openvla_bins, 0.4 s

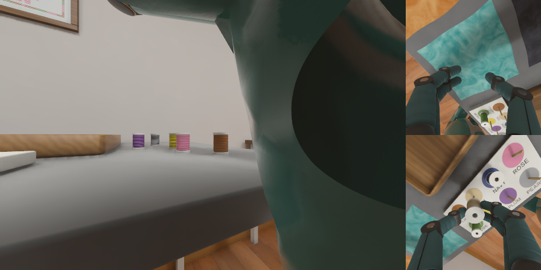R -373 -72 66, 0 100 0, 95 0 -31, 23, tips 0 -20 145, 12 20 146, -12 20 146. L -651 -83 -56, 0 100 1, 14 -1 99, 43, tips 0 31 145, 12 -30 146, -12 -30 147. Base. Head -43 0. Camera 39, 0 -100 0

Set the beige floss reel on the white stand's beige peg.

128 133 129 128 128 128 16 128 128 128 128 128 128 128 128 128 128 128 128 128 128 128 88 128 128 128 128 128 128 128 128 128 128 128 128 128 128
